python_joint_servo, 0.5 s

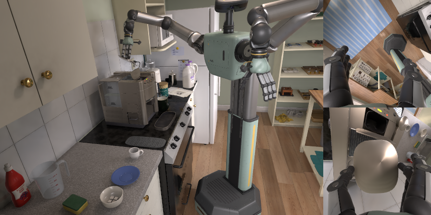R joints 146 59 -133 75 -84 36 37, 568 -472 489, 28 27 -92, 36 86 36, 105, tips 0 -66 145, 23 83 143, 0 57 147, -23 86 142. L joints 19 135 -11 125 -73 41 -151, 320 467 439, 0 0 -100, 0 -100 0, 126, tips 0 76 145, 23 -74 147, 0 -74 147, -23 -74 147. Torso joints 931. Base. Camera 1047 1086 790, -38 -83 -41, -89 45 -9
right.servo_j([2.547, 1.021, -2.316, 1.304, -1.470, 0.631, 0.654])
right.gripper.move(0.105)
right.move_thumb(0.000, -0.066, 0.145)
right.move_index(0.023, 0.083, 0.143)
right.move_middle(0.000, 0.057, 0.147)
right.move_ring(-0.023, 0.086, 0.142)
left.servo_j([0.333, 2.349, -0.184, 2.182, -1.276, 0.717, -2.629])
left.gripper.move(0.126)
left.move_thumb(0.000, 0.076, 0.145)
left.move_index(0.023, -0.074, 0.147)
left.move_middle(0.000, -0.074, 0.147)
left.move_ring(-0.023, -0.074, 0.147)
torso.move(0.931)
base.move(0.000, 0.000, 0.000)

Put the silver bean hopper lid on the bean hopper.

right.servo_j([2.497, 0.997, -2.300, 1.222, -1.482, 0.638, 0.819])
right.gripper.move(0.091)
right.move_thumb(0.000, -0.060, 0.146)
right.move_middle(0.000, 0.050, 0.147)
right.move_ring(-0.023, 0.091, 0.138)
